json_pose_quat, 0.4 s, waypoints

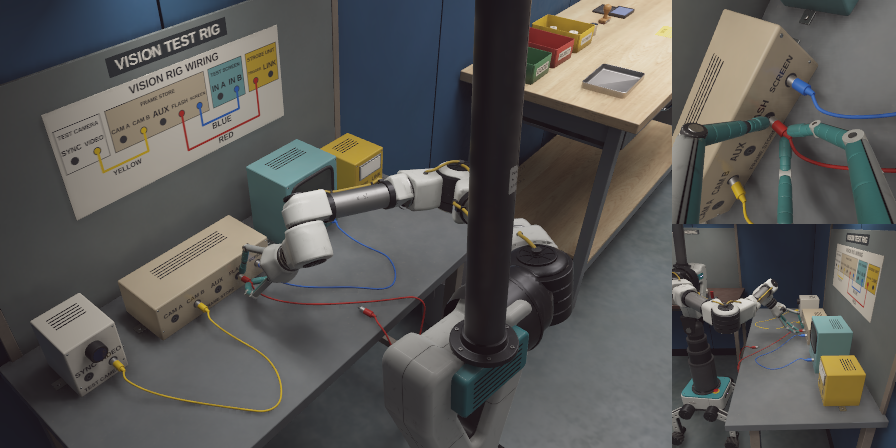R 642 -30 47, 69 8 -72, -71 -9 -70, 18, tips 0 -27 199, 8 7 198, -7 6 198. Base. Camera -301 506 1010, 61 -51 -60, -66 -75 -2
{"arm": {"position": [0.642, -0.030, 0.047], "rotation": [0.280, -0.696, 0.612, -0.249], "gripper": 0.018, "thumb": [0.000, -0.027, 0.199], "index": [0.008, 0.007, 0.198], "middle": [-0.007, 0.006, 0.198]}, "base": [0.000, 0.000, 0.000]}

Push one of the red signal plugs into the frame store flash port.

{"arm": {"position": [0.657, -0.027, 0.050], "rotation": [0.281, -0.696, 0.612, -0.251], "index": [-0.010, 0.003, 0.192], "middle": [0.010, 0.001, 0.192]}}
